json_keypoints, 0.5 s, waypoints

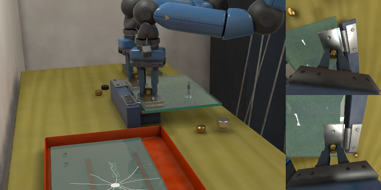R 461 -121 87, 0 0 -100, 99 16 0, 25. L 462 70 87, 0 0 -100, 90 -43 0, 25. Base. Camera 748 1277 454, -21 -93 -30, -97 23 -3
{"right": {"points": [461.4, -121.2, 207.0, 439.0, -124.6, 87.0, 483.2, -117.4, 86.9]}, "left": {"points": [461.5, 70.2, 206.6, 481.9, 60.7, 86.7, 441.5, 80.0, 86.6]}, "base": [0.0, 0.0, 0.000]}

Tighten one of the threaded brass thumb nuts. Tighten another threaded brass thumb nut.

{"right": {"points": [461.5, -121.1, 206.7, 431.8, -125.3, 86.8, 490.7, -116.5, 86.7]}, "left": {"points": [461.4, 69.9, 206.4, 488.2, 56.7, 86.4, 435.0, 83.4, 86.4]}, "base": [-0.1, -0.2, 0.000]}
